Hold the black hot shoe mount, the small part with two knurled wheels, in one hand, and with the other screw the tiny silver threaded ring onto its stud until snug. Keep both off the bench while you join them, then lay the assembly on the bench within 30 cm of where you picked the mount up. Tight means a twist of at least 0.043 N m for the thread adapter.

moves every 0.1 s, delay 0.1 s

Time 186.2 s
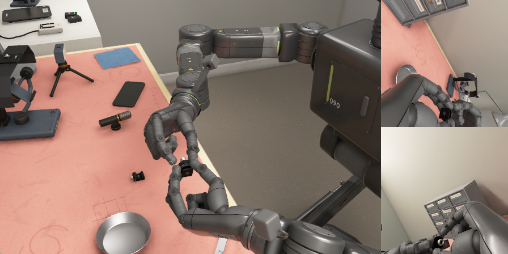C536 R497598361532524408415465461013t515527625i515566626m507545571r490541564l478539559e505603492 L500600354466477591584449518014t514469624i524442626m507438625r490457556l478458551e612623314

Rm500500502
hold
hold
Rm500499501
hold
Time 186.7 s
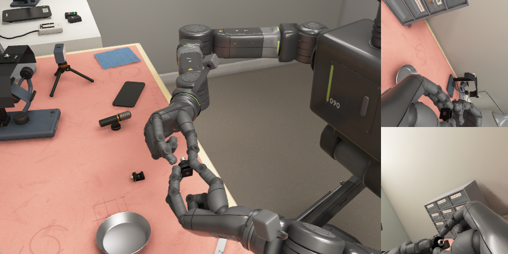C536 R497598361532524408415464461012t515528624i515566626m507544574r490540566l478539560e505603492 L500600354466477591584449518014t516469624i524442626m507439625r490457556l478458551e612623314

hold
R501499502498499505500t500504500i500496500
R501499502496497511500t500504499i500496499l501500499
R501499502493495518500t500502500i500498500l501500500
R501498501491493524500t500502499i500497499
R501499501488491532500t501506499i501494499m500500498r500500499l500501499
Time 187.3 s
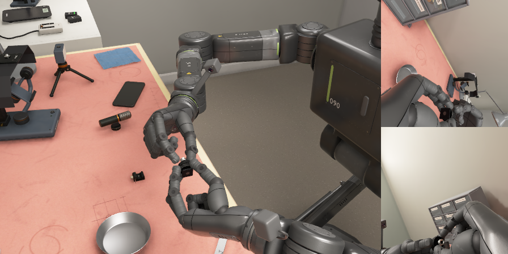C536 R498598361533524409425448460007t515531624i515562625m506543574r490540566l479539560e505615491 L500600354466477591584449518014t516469624i524442626m507439625r490457556l478458551e612623314

R500499501486490539500t500499500i500499500m500500501r500500501l500501500 Lt502476492m499512495
R499500502485489543500t500503499i500497499m500500499r500500499l500500499
R499500502484489545500t499498501i499503501m500500501r500500501l500500501
R500500502484488544500
R502499502484488543500
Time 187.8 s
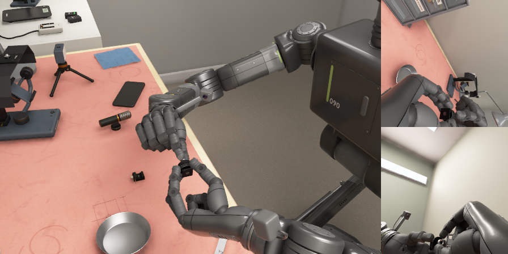C536 R497598361532525409485406469004t515533624i516560625m507543573r490540566l479539559e513636476 L500600354466477591584449518015t516470624i524442626m507439625r490457556l478458551e612623314

R503498502486489537500
R503498502489492530500i500501500
R502498502494495518500
hold
R501499502
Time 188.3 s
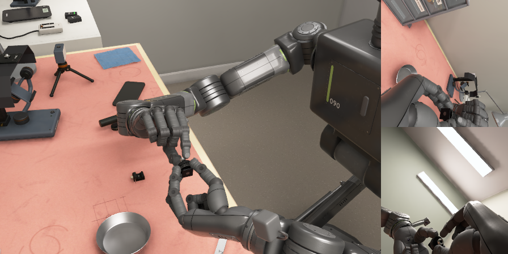C536 R498598361532524408535407488006t515532624i515562625m507544574r490541566l479539560e514630466 L500600354466477591584449518015t516470624i524442626m507439625r490457556l478458551e612623314

hold
hold
Rt500506500i500495500
hold
Ri500495500
Rt501500500i501494500
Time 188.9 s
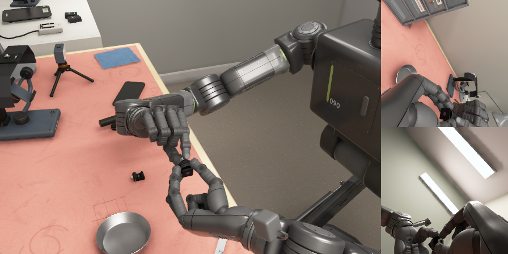C536 R498598361533524409535407488000t515535625i516558626m507544574r490541566l479539560e514630466 L500600354466477591584449518015t516470624i524442626m507439625r490457556l478458551e612623314

Rt500502499i500498499 Lt501475491
Rt501512496i502490496m500500499r500500498l500500499
Rt502522492i503483492m500500497r500500497l501500497
Rt503528488i504477489
Rm500500497r500500497
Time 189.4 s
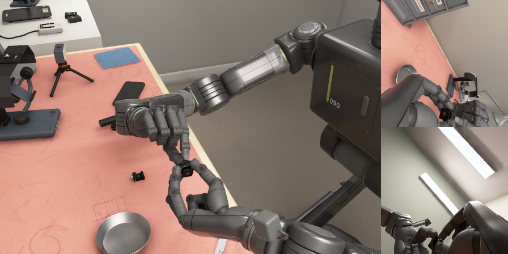C536 R498598361533524409535407488000t514537624i516555625m507544572r490540564l479539558e514630466 L500600354466477591584449518015t515470624i524442626m508439625r490457556l478458551e612623314

Rt504525489m500500497r500500497l501500498
Ri503478489m500500497l500500498
Rt509524490m500500497r500500497l500500498
Rt511524490m500500497l500500498
R500499501
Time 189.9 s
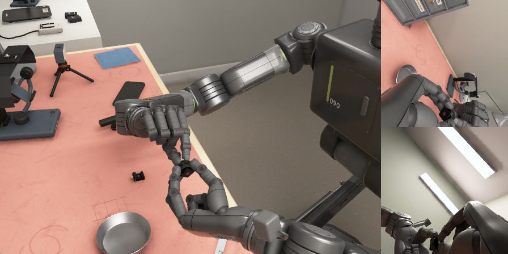C536 R498598361533524409535407488000t509539623i518553624m507544568r490540560l479540555e514630466 L500600354466477591584449518015t514470624i524442626m508439625r490457556l478458551e612623314

R500499501501501495500t512524490i503480490m500500497r500501497l500501498
R500499501504504486500
R501499501509507475500
R501499502512509467500m500501498r500501498l500501498 Lt504476491m498512494
R501499502513510462500
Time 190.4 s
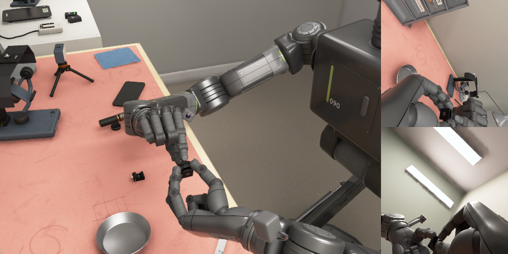C536 R497598361533525409505403476000t516537624i517554625m507544564r490541557l478541552e514635473 L500600354466477591584449518015t515470624i524442626m507439625r490457556l478458551e612623314

R501498501513511460500
R502498500514511459500r499502499
R503498500514511459500
R502498501514511459500
R501498501514511459500
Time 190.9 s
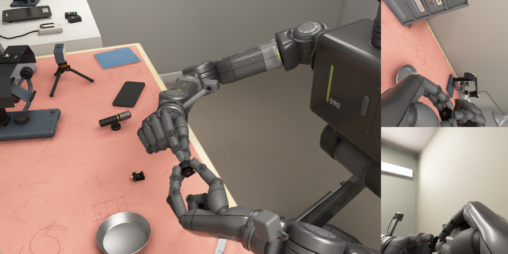C536 R498598361533524409439432460000t514538624i517554625m507545563r490543556l478541551e507622489 L500600354466477591584449518014t517470624i524442626m506440624r490457556l478458551e612623314

R500499501514511460500 Lt499476491m500511495
R498501501515511460500t500520491i503484492e497421504
R498501502514511463500
R498500502513510469500t496501501i499503503m500499511r500497511l501498509e505448496
R500499501509506478500t497499500i499504501
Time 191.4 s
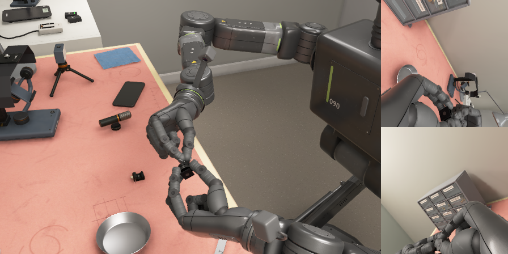C536 R498598361532523408407488465000t518543623i517549623m507545563r490543556l478541551e505594492 L500601354466478591584449518014t514469624i524442626m507438625r490457556l478458551e612623314

R500500501t498510497i501494498m500499507r500498507l501499505
Rt500520492i503485492m500500498r500501498l500501498
Rt501524489i504481490m500500497r500500497l501500497
Rm500500497r500500497l501500498 Lt505477492m499514494
R501499501500500500500m500500497r500500497l501501498
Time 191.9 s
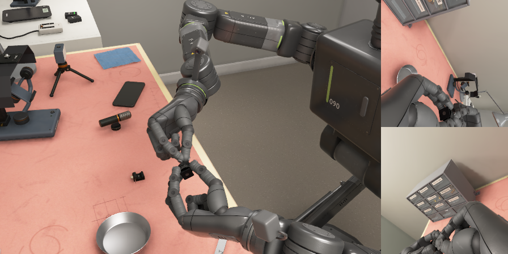C536 R497598361532524408405503468000t517543624i517549624m507543570r490540562l479540556e506586491 L499601354466478591584449519014t513469624i524442626m507438625r490457556l478458551e612623314

Rl500500498
Rm500500497r500500497l500500498
Rm500500497r500501497l500500498
Rt501519492i503485493m500500499r500500499l500500499
Rt499506498i501496499m500499503r500500502l500500502
Rt498495501i499507502m500498504r500499506l500500503
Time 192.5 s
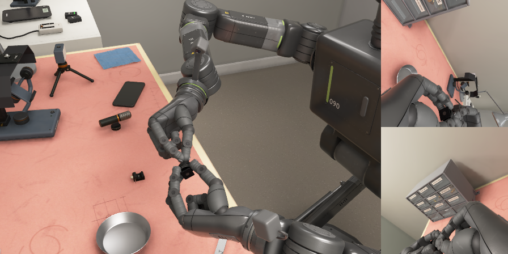C536 R498598361532524408405504468000t517543624i517549624m507543565r490541558l478540553e506586491 L500600354466478591584449519014t514469624i524442626m506438625r490457556l478458551e612623314

Rt498488500i498514502m500500506l500499503
Rt498482500i498520502m499501506r500500504l500500502
Rt498483500i498520501r500500502l500500502
Rt499491500i499508500r500500502
Rt500499500i500501500l500500502
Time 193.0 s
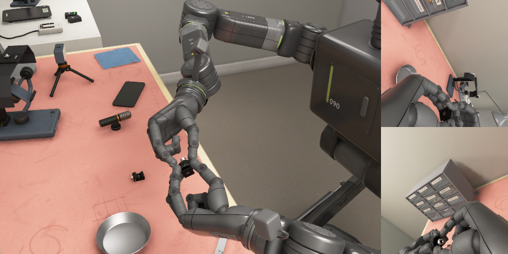C536 R497599361532524408405504468013t515527624i515567626m506543574r490540564l478540557e506586491 L500600354466477591584449518014t515469624i524442626m506439624r490457556l478458551e612623314

Rt500503500i500497500
Rl501500501
Rl501499501
Rt500501500
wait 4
Ri499501500
hold
R500499501501501503500e499505499
R501498502504502508500e500501498
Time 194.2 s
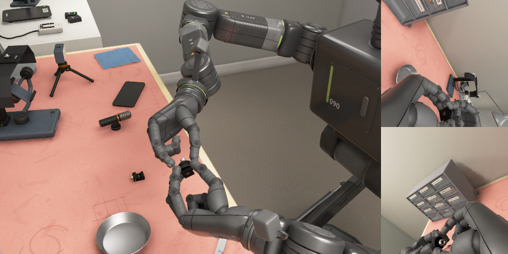C536 R497598361532524408405503468013t515527624i515568626m506543574r490540566l479539560e506587491 L500600354466477591584449518014t515469624i524442626m506439624r490457556l478458551e612623314

R502498502506504513500
R502496502507505516500
R503497502508505517500
R503496502509505518500
R502497502509505518500
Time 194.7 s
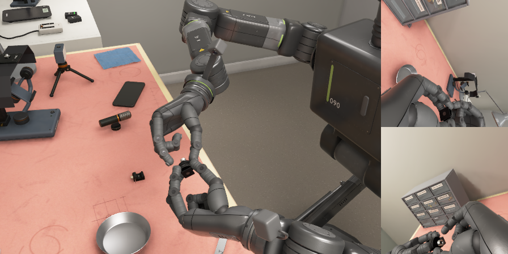C536 R498598362518540410405483474013t515528624i515568626m506543574r490540566l479539560e507582489 L500600354466477591584449518014t515469624i524442626m506439624r490457556l478458551e612623315

R502498501509505518500e505482490
R503498501509505518500
R504497501509506518500
R504498501509506518500 Lt504476491m500512495
R504498501508505518500e507486486
